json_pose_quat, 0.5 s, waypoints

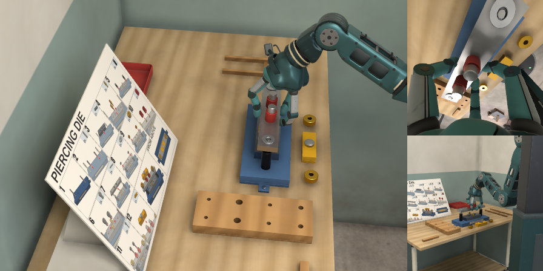R 512 155 900, 6 8 -99, -86 -50 -10, 41, tips 0 -43 152, 18 10 150, -20 11 149. Base. Camera -71 1180 1849, 46 -60 -66, -79 -62 0
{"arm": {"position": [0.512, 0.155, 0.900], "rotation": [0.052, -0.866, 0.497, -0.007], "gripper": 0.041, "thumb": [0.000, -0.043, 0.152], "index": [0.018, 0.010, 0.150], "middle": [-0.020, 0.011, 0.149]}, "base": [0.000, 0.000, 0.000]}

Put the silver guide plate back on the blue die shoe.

{"arm": {"position": [0.511, 0.154, 0.895], "rotation": [0.056, -0.866, 0.496, -0.009], "gripper": 0.026, "thumb": [0.000, -0.008, 0.138], "index": [0.005, -0.011, 0.138], "middle": [-0.018, -0.007, 0.144]}}
